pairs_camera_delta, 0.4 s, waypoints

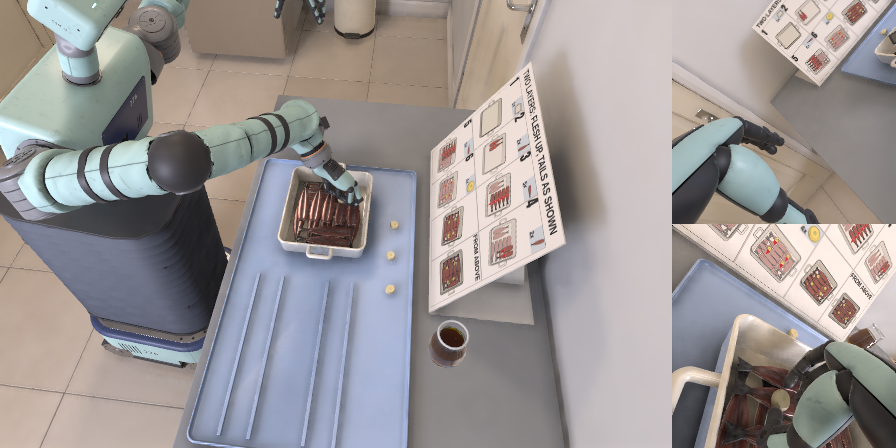R 14 -49 1036, 3 60 80, 79 47 -38, 14, tips 14 20 90, 15 58 92, 5 36 59. L -84 -467 1085, 0 59 81, -98 -16 12, 81, tips 13 10 103, 18 -89 104, 3 -90 105. Base. Camera 827, 0 -59 -81

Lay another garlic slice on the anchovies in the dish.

R: position x=+5 y=-14 z=-38 grip=-1 thumb thumb_x=+0 thumb_y=+0 thumb_z=+0 index index_x=+0 index_y=+1 index_z=+0 middle middle_x=+0 middle_y=+0 middle_z=+2 | L: position x=+0 y=+0 z=+0 | base forward=+0 left=+0 turn_left=+0.0
